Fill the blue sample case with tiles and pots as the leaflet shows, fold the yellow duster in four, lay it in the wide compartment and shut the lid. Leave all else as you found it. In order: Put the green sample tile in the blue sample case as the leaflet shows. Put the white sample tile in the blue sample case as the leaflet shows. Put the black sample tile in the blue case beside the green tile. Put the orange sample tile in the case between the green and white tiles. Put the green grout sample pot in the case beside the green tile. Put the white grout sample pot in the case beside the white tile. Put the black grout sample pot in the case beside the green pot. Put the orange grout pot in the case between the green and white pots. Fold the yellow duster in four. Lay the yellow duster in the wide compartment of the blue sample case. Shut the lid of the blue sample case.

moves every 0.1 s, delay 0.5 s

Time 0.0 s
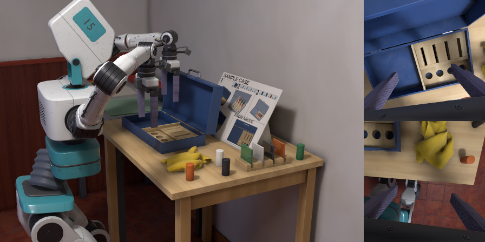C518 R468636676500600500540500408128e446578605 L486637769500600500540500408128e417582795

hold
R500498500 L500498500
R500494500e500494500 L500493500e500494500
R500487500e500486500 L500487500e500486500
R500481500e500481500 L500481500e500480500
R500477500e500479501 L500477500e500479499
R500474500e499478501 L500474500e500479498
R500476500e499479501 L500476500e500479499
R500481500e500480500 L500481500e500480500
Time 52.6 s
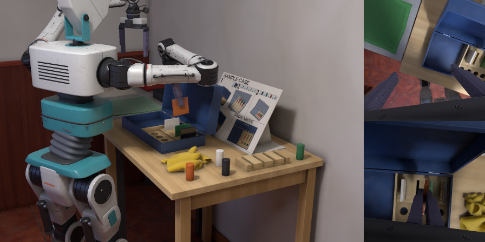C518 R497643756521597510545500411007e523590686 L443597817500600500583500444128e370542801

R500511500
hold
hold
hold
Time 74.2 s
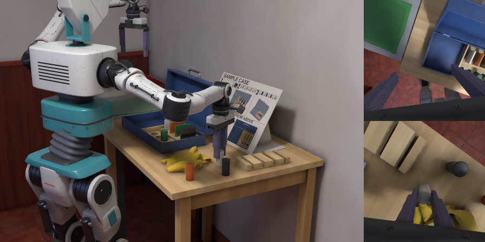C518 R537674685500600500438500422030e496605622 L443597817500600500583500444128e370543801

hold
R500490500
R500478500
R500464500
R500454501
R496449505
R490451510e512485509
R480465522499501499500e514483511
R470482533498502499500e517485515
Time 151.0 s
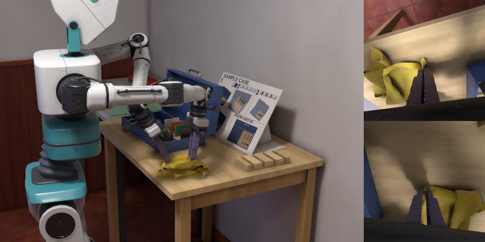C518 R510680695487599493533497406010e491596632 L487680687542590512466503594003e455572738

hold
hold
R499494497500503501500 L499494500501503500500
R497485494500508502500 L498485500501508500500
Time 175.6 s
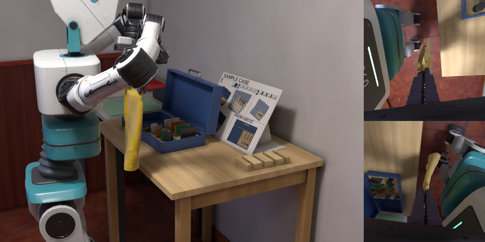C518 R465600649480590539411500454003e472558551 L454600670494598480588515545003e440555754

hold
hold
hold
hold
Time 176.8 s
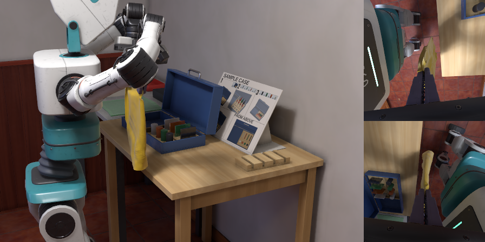C518 R465600649480590538411500454003e472558551 L454600670494598480588515545003e440555754

hold
hold
hold
hold
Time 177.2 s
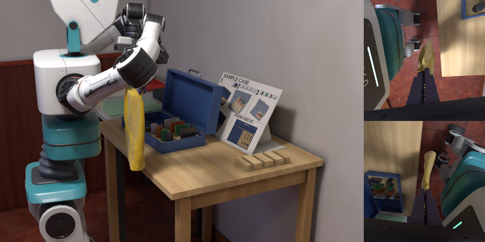C518 R465600649480590538411500454003e472558551 L454600670494598480588515545003e440555754

hold
hold
hold
hold
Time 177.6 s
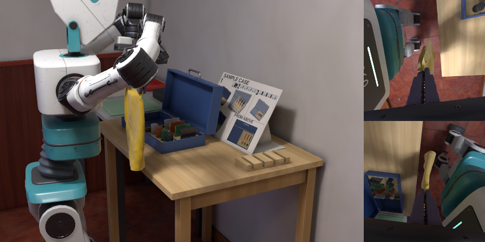C518 R465600649480590538411500454003e472558551 L454600670494598480588515545003e440555754

hold
R500509500500500501500 L500510500499500500500
R501521500499500502500 L501521500498500499500
R502536500498500504500 L502535501496500498500
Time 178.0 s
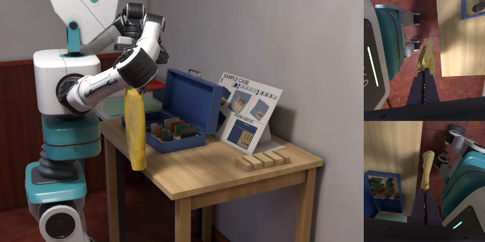C518 R465600649480590538411500454003e472558551 L454600670494598480588515545003e440555754

R502547501497500506500 L502546501495499497500
R504552502497500506500e511515504 L503552502494499497500
R508551504497500505500e513514508 L507551504494499497500
R519544509498500503500e516512514 L519543510496499496500
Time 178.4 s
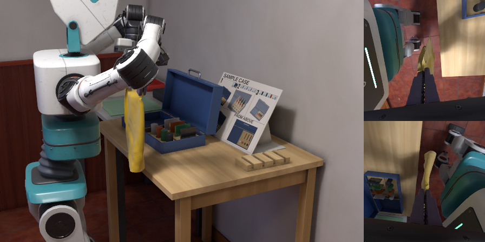C518 R465602649479590538411499454003e472559551 L454603670494598479588515545003e441556754

R532534516e518508520 L532533517498500496500
R543523521500501499500 L542523522499500496500
R547516524501501497500 L547516524501500497500
R549512525501500496500 L549512525502500497500
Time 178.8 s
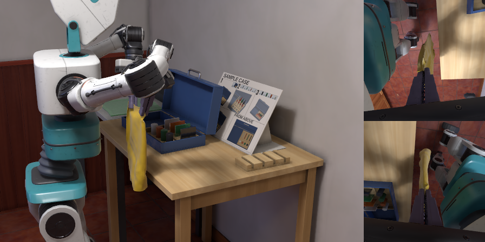C518 R466623650472589535412490454003e476566552 L455624671498596471588515545003e441567762

R549511524502500496500e515504529 L549512524502500496500e502506499
R549512525502501496500e514505530 L548512525502500496500e503505498
R549512525502501496500e514507531 L548512525502500496500e504506495
R549511525502500496500 L549512525502500496500
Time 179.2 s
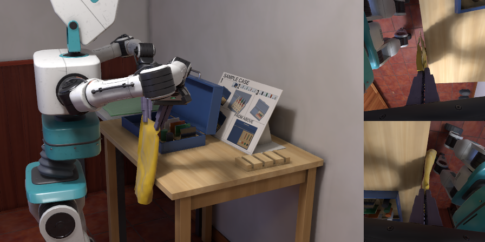C518 R481636658470589534412488455003e484570560 L470637678503595468588512545003e438579768

R549511525 L549512525502500497500
R548511524502501497500 L548511524502499497500
R545510523502501496500 L545511523502499496500
R536507518 L535509518
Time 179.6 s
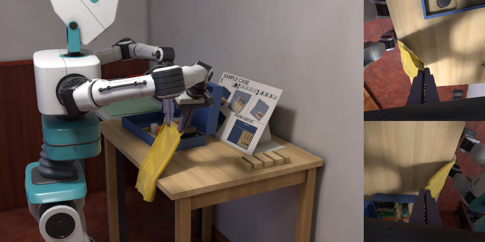C518 R502642668474590536411493454003e491573573 L491642689507595470589508545003e439583768

R525504513501501497500 L524505512501500497500
R513501507 L512501505
L504499501
R501499500
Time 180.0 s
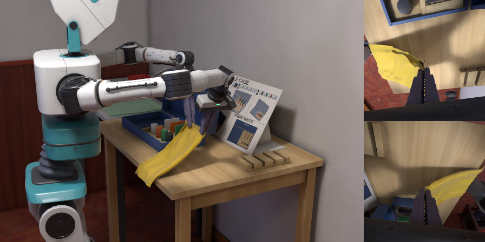C518 R522648679477590538411497454003e497578589 L512648700511596473589503546003e444586764

hold
hold
hold
hold
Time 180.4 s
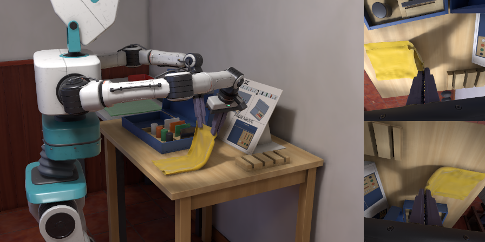C518 R531650684480590539411500454003e498582599 L520650704513595474589500546003e446588760

hold
R491503497 L491503497
R480506493500501500500 L480507494500501500500
R467511489500502500500e497493471 L469512490500502500500
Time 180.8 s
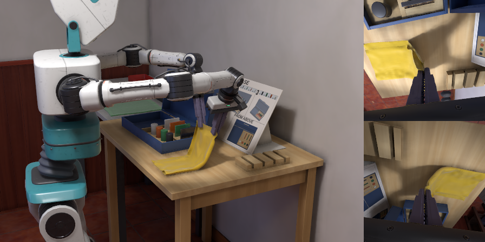C518 R531650684480590539411500455003e498582599 L521650704514595474589500546003e447588760

R459516487500502500500 L461516488500503500500
R458521486500502500500 L459521487500503501500
R461524486500502501500 L462524487500502501500
R463527486500502502500 L465527486499502501500
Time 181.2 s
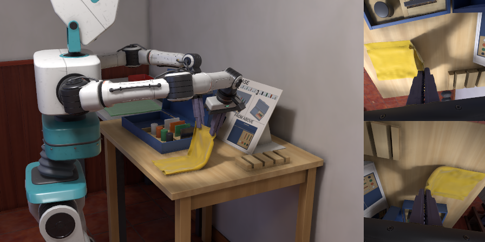C518 R530650683481590539411500455003e498582597 L519650704514596474589500546003e446588761

R464528486499501502500 L466527487499502502500e493510506
R469525488498501503500 L470525489499501504500e496509503
R475522489498501505500 L475523490498501505500e499509500
R479523489498500506500 L479523490497501505500
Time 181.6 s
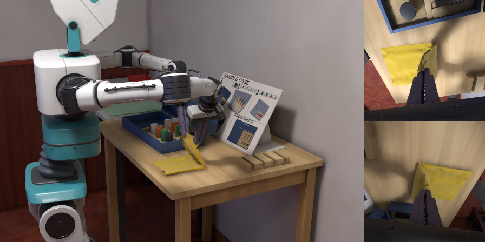C518 R512658677483590540409501458003e496580584 L502659698513596473591500542003e440591768

R480522490497500506500 L481521490497500506500
R482519491497500506500e501506502 L482519491498500506500
R485516493498500506523 L485516493498500506523
R492509496 L491509496
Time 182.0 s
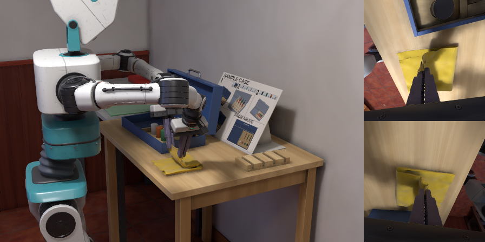C518 R498669671480590539408497460003e495582577 L488670693509596472591504541003e437595771

R497504498
R500501499499499500500 L500501500
hold
R501500501500500500500
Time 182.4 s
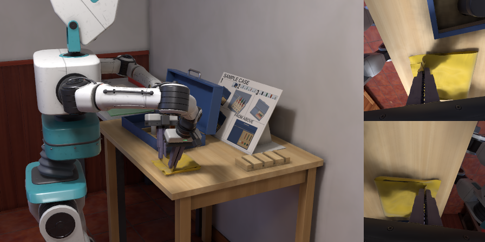C518 R489678667472589535409488461003e495586576 L480679689501595468591513540003e437601771

hold
hold
R499499500 L499500499
R493498497 L493498497
